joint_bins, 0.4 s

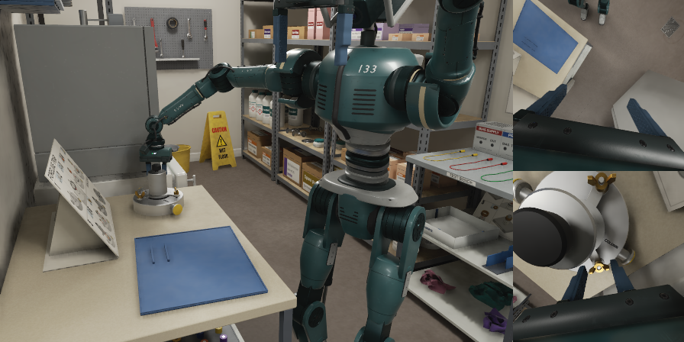R joints 76 88 -116 60 -67 54 -79, 282 -693 82, 3 0 -100, 70 -72 2, 43. L joints 139 18 -128 55 -43 103 -153, 520 190 564, 0 0 -100, 0 100 0, 110. Torso joints 494. Base. Camera 1070 621 594, -67 -67 -31, -71 71 0

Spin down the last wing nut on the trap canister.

127 130 129 121 128 132 121 99 128 128 128 128 128 128 128 255 128 128 128 128
